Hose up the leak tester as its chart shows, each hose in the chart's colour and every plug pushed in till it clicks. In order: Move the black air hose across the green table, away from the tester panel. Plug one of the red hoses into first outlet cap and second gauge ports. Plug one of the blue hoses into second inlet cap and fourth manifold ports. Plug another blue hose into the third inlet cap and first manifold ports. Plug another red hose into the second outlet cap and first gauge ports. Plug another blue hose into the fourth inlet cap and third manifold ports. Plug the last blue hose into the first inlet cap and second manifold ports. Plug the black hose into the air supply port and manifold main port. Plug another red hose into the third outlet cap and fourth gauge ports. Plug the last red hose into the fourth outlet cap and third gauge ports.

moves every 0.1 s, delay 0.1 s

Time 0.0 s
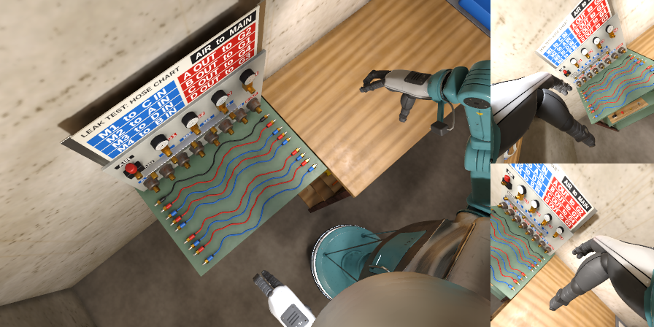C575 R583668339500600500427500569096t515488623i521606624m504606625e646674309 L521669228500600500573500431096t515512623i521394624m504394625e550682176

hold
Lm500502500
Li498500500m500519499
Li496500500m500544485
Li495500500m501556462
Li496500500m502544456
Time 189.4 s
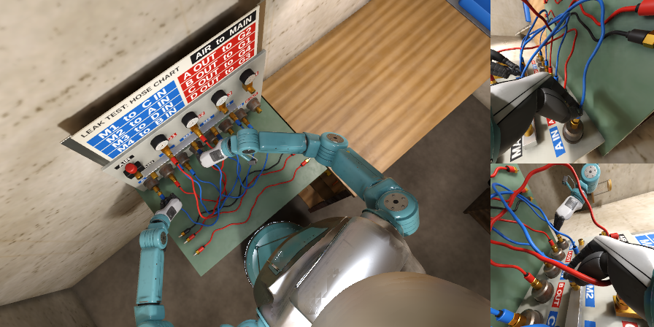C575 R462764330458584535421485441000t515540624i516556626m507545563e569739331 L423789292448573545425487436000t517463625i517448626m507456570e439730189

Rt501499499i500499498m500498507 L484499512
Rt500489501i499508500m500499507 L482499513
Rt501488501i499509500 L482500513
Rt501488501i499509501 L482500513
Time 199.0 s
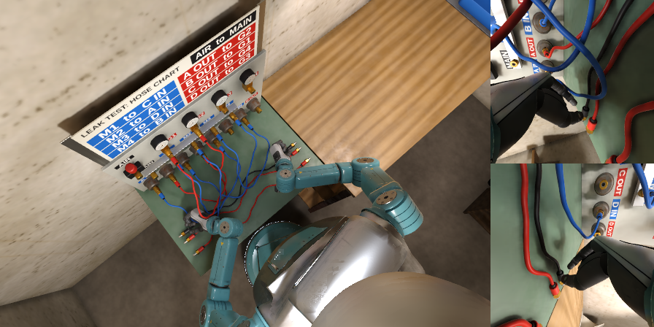C575 R541801350552571548434498575007t515531624i515562625m506544575e604759316 L446801268443570457562502422007t515470624i516438625m506456574e478766197

hold
R502499499 L500500498
L501499498
hold
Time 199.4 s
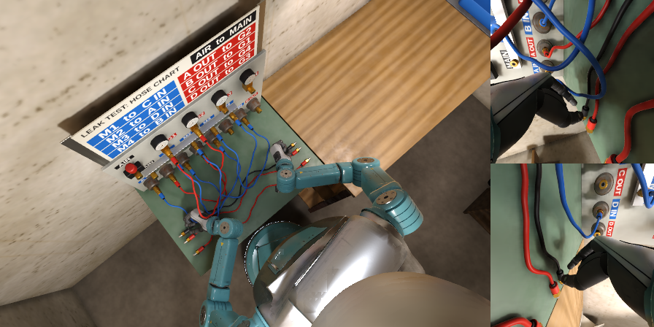C575 R542801350552571548434498575007t515531624i515562625m506544575e605759316 L446800267443570457562502421007t515470624i516438625m506456574e478766197

L500500500
hold
hold
R500501500500501500500 L500503500
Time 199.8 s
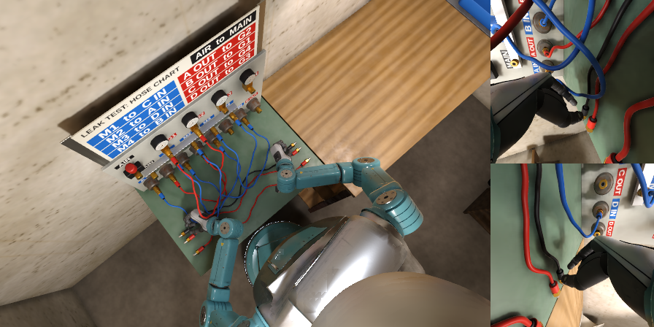C575 R542801350552571548434498575007t515531624i515562625m506544575e605759316 L446800267443570457562502422007t515470624i516438625m506456574e478766197

R499503501500502500500 L499506501
R499507501 L499511501
R500512501t500502500i500498500 L500514501t500499500
R500512500t500505500i500495500 L501512500t500496500i500503500e499500500
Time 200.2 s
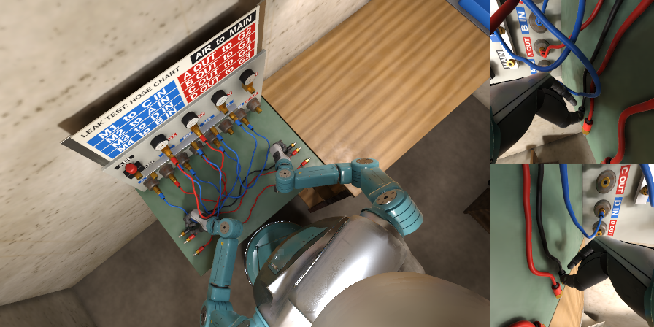C575 R541803350553571547435498576007t515531624i515562625m506544575e604760316 L446804267443570457562502422007t515470624i516438625m506456574e478766197

R500508499 L500507500
Rt500505500i500495500 Lt500496500
Rt501505500i501494500 Lt501496500i500504500
Rt501505500i501493500 Lt501496500
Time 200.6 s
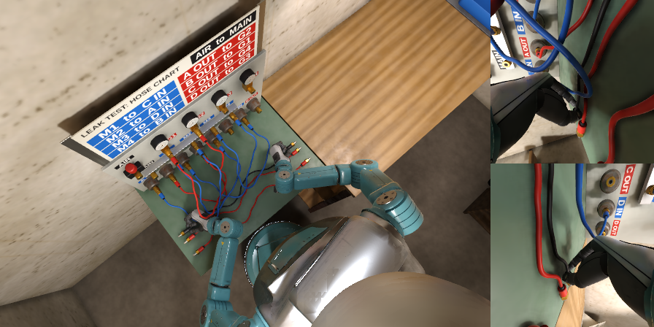C575 R541806350553570547435498576001t514536624i516559626m506544575e604761315 L446806268443570457562502422003t514466624i516440625m506456574e478766197

Rt501503499i501495498 Lt501496500i501504500
Rt501511496i502487495m500499497 Lt501496500i501505500
Rt503522492i505476490 Lt501500500i501503500
Rt503525490i505473489m500500497 Lt501493498i501509497m500500499
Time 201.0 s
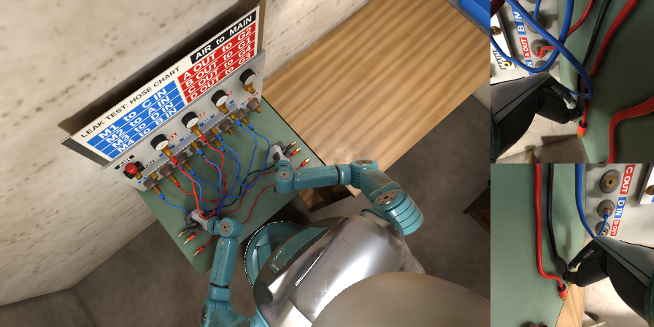C575 R541806350553570547435498576000t515538624i516557626m506544573e604761315 L446806268443570457562503421000t514463625i516442626m506456574e478766197

Rm500500497 Lt502483494i503518493m500500497
R501498500m500500497 L500499499t503476491i505524490
R501494500m500500497 L501494499m500500497
R500485500t502523491i504476489m500500497 L500485499t503480492i504521491m500500497
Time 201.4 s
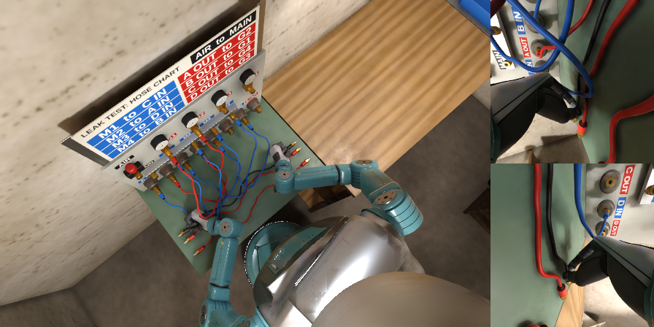C575 R541805350553571547435498576000t515538625i516555626m506544569e604760315 L446805268443571457562502421000t515462624i516444626m506456571e478766197

R500478500t502516494i503483493m500500497e500494508 L500478499t502486495i503515494m500500497
R500482500t501512496i502487495m500500497 L500482500t501490497i502511496m500500497
Rm500500497 Lm500500497
R500499500m500500497 Lm500500497
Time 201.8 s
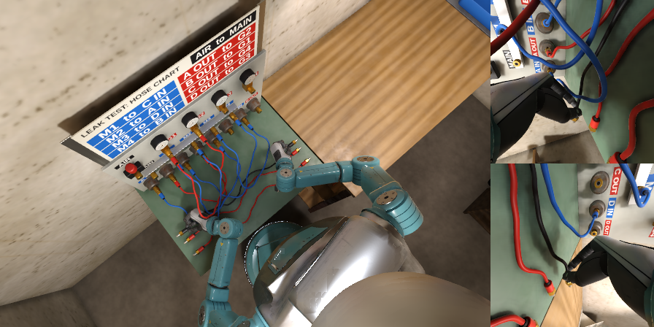C575 R541798350553571547435498576000t515538625i516556626m506544566e604759317 L446798267443571457562502421000t515462624i516443626m506456568e477766197

Lm500500497
hold
Rm500501499 Lm500500497
R503497496500499500500 L502497496500501500500
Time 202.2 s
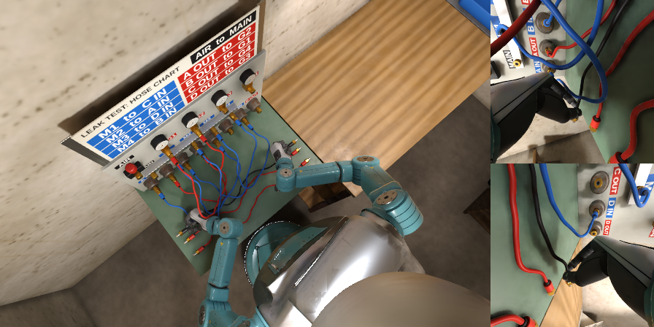C575 R541798350553571547435498576000t515538625i516556626m506544564e604759317 L446798267443570457562502422000t515462624i516443626m507456565e477766197

R506494491500498501500 L506493491501502500500
R512489484500496501500 L512487483501504499500
R517483477500495502500 L517482476502506499500
R520478470500493502500 L521478471503508500500
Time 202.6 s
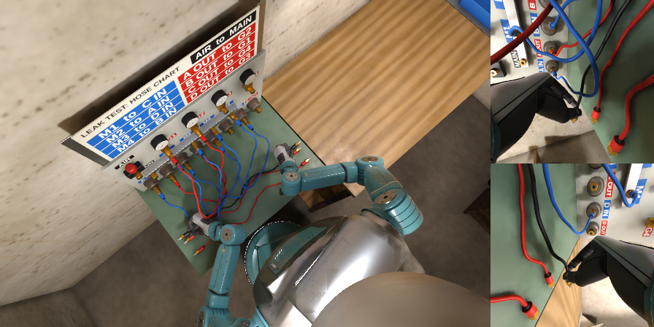C575 R545795345550571549432497573000t515538625i516556626m506545563e608758317 L449794263442572461558503419000t515462624i516443626m507456563e477766192

R519475467501491502500t502515495i503484494 L523477468503509500500t501487496i502514495m500499500e494491463
R509475471501491503500t502517494i503482493 L519481474502509499500t502485495i503516494
R495476479500491503500t502519493i503479492e503504493 L511488483502509499500t502483494i503518493
R477478490500491502500t502521492i503477490e488513486 L501498496503509499500
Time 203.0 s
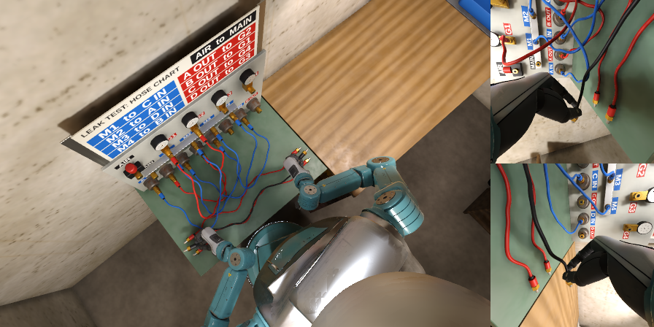C575 R550784333540573555423493564000t515538625i517556626m506545563e617756316 L458786252438574472547506412000t515462624i516443626m507455563e474762177

R463479498500492502500t502516494i502482493m500501499e474519481 L493505506503508500500t501490497i501512496
R455480501500492503500t502512496i501488495e464515487 L488508512502508500500
R452479501500491503500 L486508516503508499500i502512496
R453477497501490503500 L485504518503508499500
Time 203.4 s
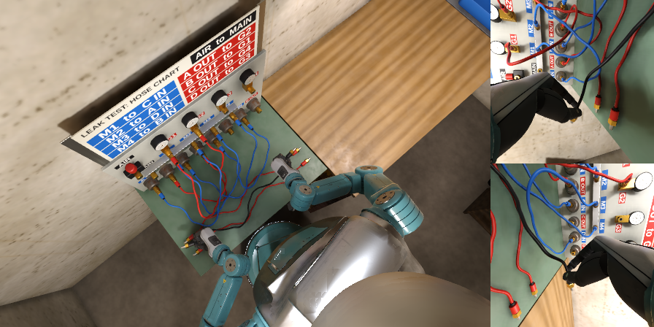C575 R534775331530575559416491554000t514538625i517555626m506546562e608763310 L455788255436575483535509407000t515462625i516443626m507455563e470758172

R455474491501490504500 L485499518503508499500t501488496i502513495
R458471485500489504500 L485493517502507500500i502512496
R460468482500489504500 L485489517502507500500t501489496
R461467480500489504500e460492502 L485488516502507499500
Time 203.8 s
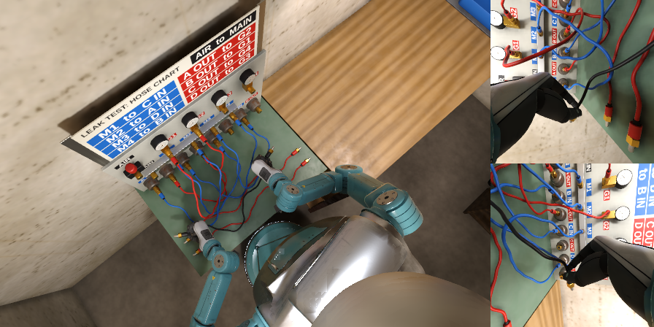C575 R515764326517576563409486540000t514538624i516555626m506546562e590763311 L448786262435575493525513404000t515462625i516444626m507455563e465755173

R461467479500488504500e460487506 L485487516503506499500
R462467479500488504500e461485505 L485486516503506499500
R462468480500489504500 L485487516502507499500
R462468480500489504500 L485487516502507500500
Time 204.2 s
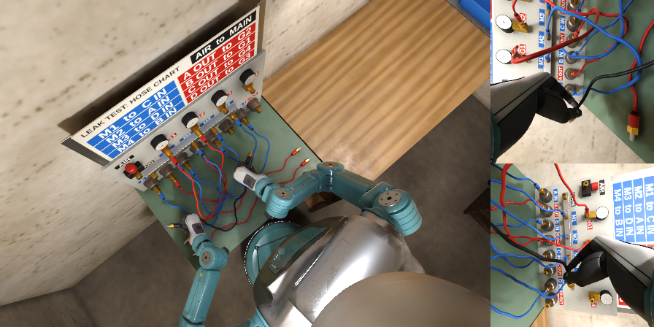C575 R498749317502576565405481524000t514538624i516555626m506546562e573758312 L442781270435576502516516403000t515463624i516444626m507455563e459751175

R461467479501488504500 L485487516503506500500
R461466479501488504500e465474505 L486487517503506499500
R462467480500488504500e468464516 L485486516502507499500
R463471482500488504500t502514496i502485495e474460521 L486484515502508500500
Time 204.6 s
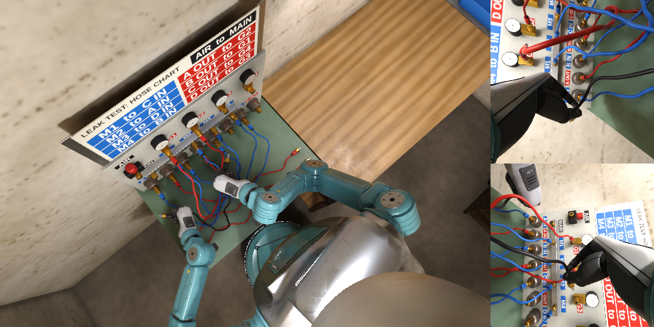C575 R481735308486575565403476508000t514538624i516555626m506546562e557750310 L435776277436577510507519402000t515463624i516444626m507455563e454747177

R465476482500487504500t503517494i503482493e480461521 L488482514503508500500
R469484484500486505500t503519493i503480492e490470519 L490476510504510499500
R473493487499484506500t503521492i503478491e500485513 L493470507504512499500
R476503491499483506500t503523491i502476489 L496463504505514499500
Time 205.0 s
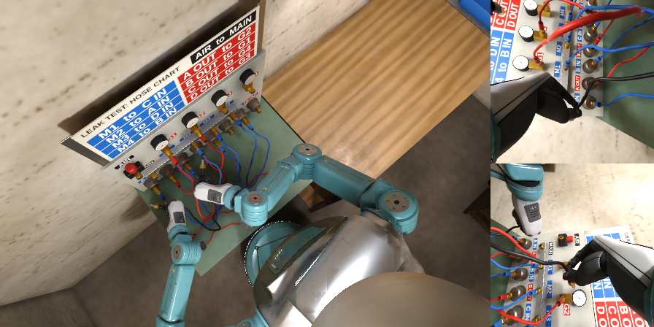C575 R466726300470573561405470489000t515539624i521554626m506546562e547734318 L430766282439576522494523403000t515463624i516444626m507455563e448740177

R479511493500482506500i499478489 L499459503505516499500
R480515494500481507500t504522491 L499456501505516498500
R480515494500480507500 L499456501506516498500t501487496i502512495
R480516494500481506500 L499458501506517499500t502485495i503515494
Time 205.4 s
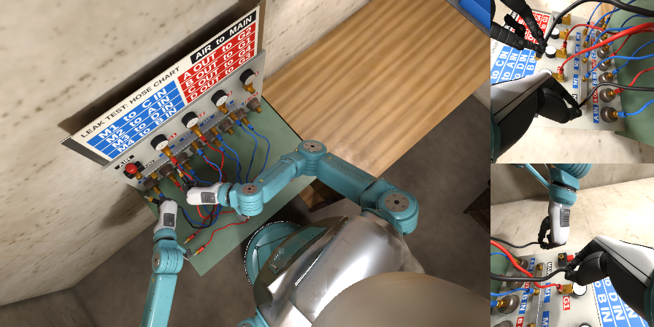C575 R454731296446569548416461462000t512540624i518550625m506546562e553736323 L430746284449574543470532410000t515463624i516444626m507455563e440722170

R481517495500482506500 L499462501505516499500t502483494i503517493
R482518496500485505500 L498470501504515498500t502481493i503519492
R483520498500489504500 L498479502504513498500t502479492i503521491
R484524499500493503500t505517494i502485494 L497492503504511499500t503477491i504523490
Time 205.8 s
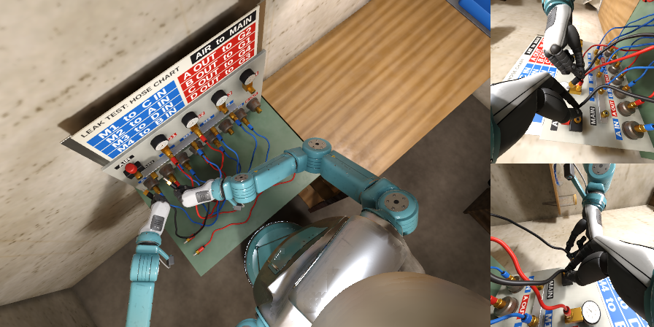C575 R447737293433565536428456446000t512540624i518550625m506546562e556737324 L430734285460572557453537420000t514462624i516444626m507455563e438713168

R485527501500496502500t504510497i500492497 L497503503503510499500t503478492i504522491
R485528501 L496509503503509499500t502481493i502520492
R485529502 L496511504503508499500t501487496i501513495m500500499e500507505
R486529502 L496512504502508499500t502488496i502512496
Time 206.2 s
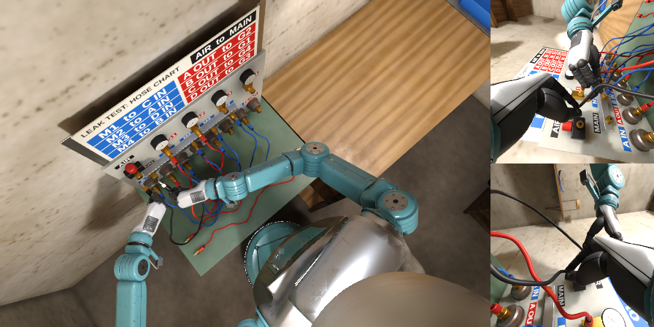C575 R440749293430564532432454442000t510540624i517550625m506546562e555739321 L428735287469569565443541429000t514462625i516444626m507455563e438712169

R487529502 L495512504503508500500t502488496
R488527502 L496512503503507500500t502487496
R489523502 L497510503502506500500
R492517501 L498507502501505500500t501487496
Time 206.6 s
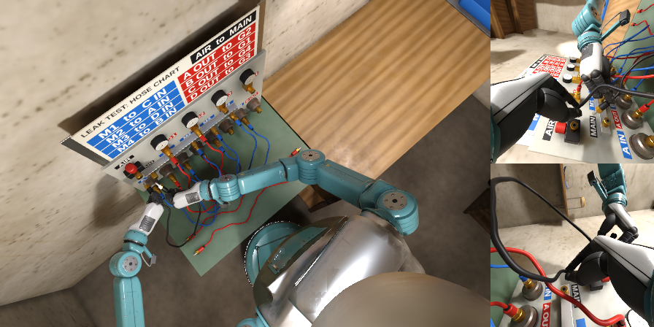C575 R434761294430564532432454442000t510540624i517550625m506546562e553742316 L427740289477567571436544437000t515463625i517444626m507455562e438718172

R495511501e495498498 L499505501501503500500
R497506501e497497501
Re499499501
hold
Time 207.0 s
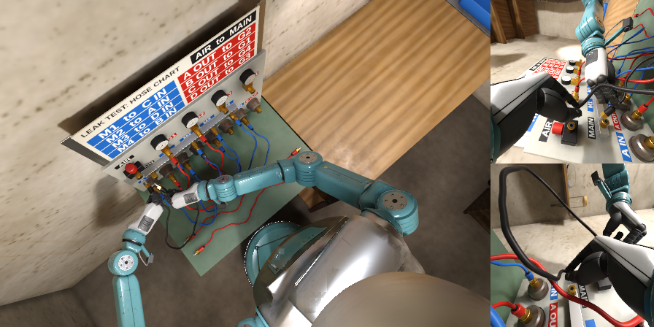C575 R432765295430564532432454442000t510540624i517550625m506546562e551742314 L426741289479566573434545440000t515463625i517444626m507455562e439721173

hold
hold
hold
R500502501496502496500 L497503501
